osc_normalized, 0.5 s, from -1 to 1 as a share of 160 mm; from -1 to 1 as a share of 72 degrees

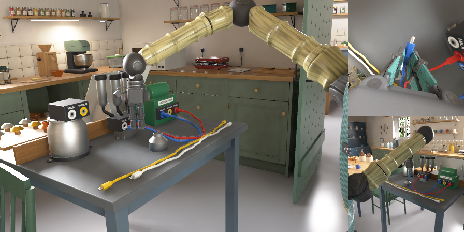R 792 -416 98, 2 1 -100, 1 -100 -1, 16. Camera 626 769 433, 2 -97 -25, -100 -1 -4

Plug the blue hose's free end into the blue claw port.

[-0.316, -0.539, 0.082, -0.001, 0.003, -0.390, 1.00]
